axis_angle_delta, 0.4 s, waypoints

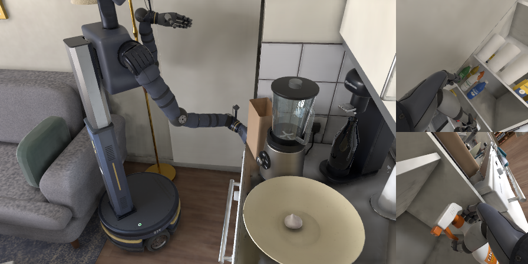R 567 -518 826, 72 -66 -21, -68 -73 0, 58, tips 15 10 124, 21 84 125, 4 82 125, -12 83 121, -27 83 110. L 438 -3 1310, 24 -93 -27, -97 -26 1, 96, tips 15 12 123, 21 -106 124, 4 -106 125, -13 -107 122, -28 -104 102. Camera -331 -1328 1728, 43 69 -59, 83 -56 -5

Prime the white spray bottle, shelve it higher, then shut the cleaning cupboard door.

right position: 0.0 0.0 0.0; gripper: 4.3; thumb: 0.0 1.0 0.0; index: 0.0 -0.6 0.0; ring: 0.0 -0.3 0.0; little: 0.0 -0.1 -0.1
left position: 0.0 0.0 0.0
